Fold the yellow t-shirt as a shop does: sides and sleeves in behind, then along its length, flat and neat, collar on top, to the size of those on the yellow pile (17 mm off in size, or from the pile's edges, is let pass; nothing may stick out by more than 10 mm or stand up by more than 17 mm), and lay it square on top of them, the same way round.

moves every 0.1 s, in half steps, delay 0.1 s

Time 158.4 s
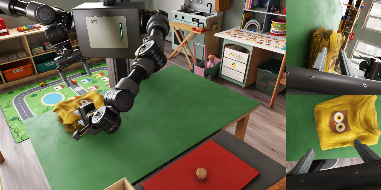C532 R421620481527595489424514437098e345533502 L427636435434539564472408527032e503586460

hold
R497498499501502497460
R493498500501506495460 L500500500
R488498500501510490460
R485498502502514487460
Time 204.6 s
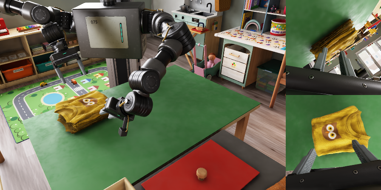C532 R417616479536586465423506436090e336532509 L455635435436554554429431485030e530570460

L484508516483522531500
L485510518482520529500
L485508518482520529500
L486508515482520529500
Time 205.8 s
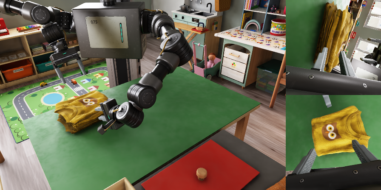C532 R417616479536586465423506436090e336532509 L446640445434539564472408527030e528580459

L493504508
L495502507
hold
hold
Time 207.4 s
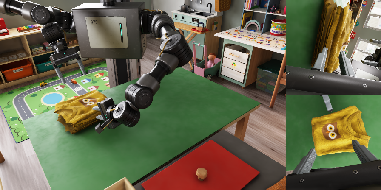C532 R417617479536586465423506436090e336532509 L443641448434539564472408527030e527581459

L493502508
L494502510
L492502509
L492500509
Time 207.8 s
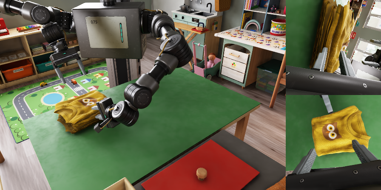C532 R417617479536586465423506436090e336532509 L441642450434539564472408527030e528581459

L492500509
L493500511
L491500512
L492500509498502501500
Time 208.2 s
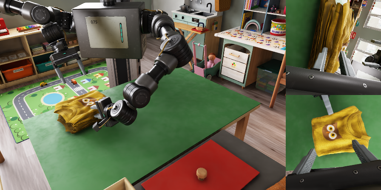C532 R417617479536586465423506436090e336532509 L440642452434539564472408527030e528581459

L493498508
L497494506
L498492504
L498490501
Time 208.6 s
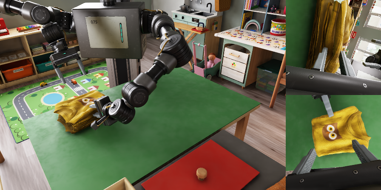C532 R417617479536586465423506436090e336532509 L438641453434539564472408528030e527581459

L500490500
L502490499
L502492499
L502494499
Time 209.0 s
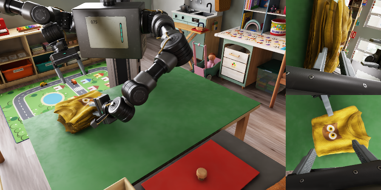C532 R417617479536586465423506436090e336532509 L438639453434539564472408528030e528580459

L502496499
hold
hold
hold
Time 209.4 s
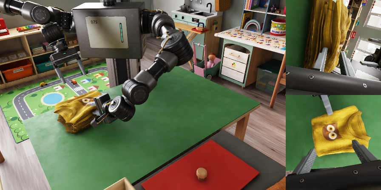C532 R417617479536586465423506436090e336532509 L439639453434539564472408528030e528579459

hold
L500500500
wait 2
L501498497
L504498495
L506496494
L508496493
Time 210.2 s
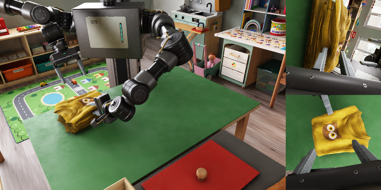C532 R417616479536586465423506436090e336532509 L439638453434539564472408528030e528579459

L507496489
L508498486
L508500486
L508500486
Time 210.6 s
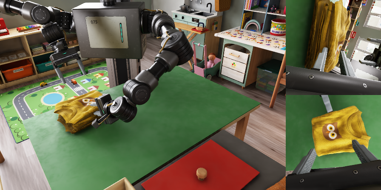C532 R417616479536586465423506436090e336532509 L440638451434539564472408528030e528579459

L506500487
L506500487503498501500
L506502487
L505502485
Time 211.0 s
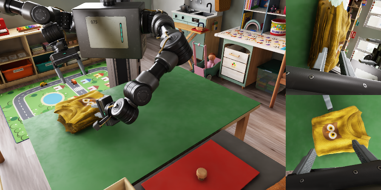C532 R417616479536586465423506436090e336532509 L442638448434539564472408527030e528580459

L505502485
L504502486
L504504486
L502502487
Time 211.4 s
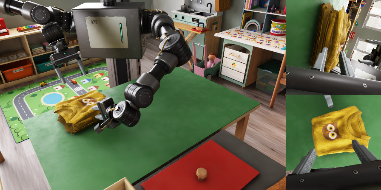C532 R417616479536586465423506436090e336532509 L443638445434538564472408526030e526580459

L501502490
hold
L499502498
L500500500
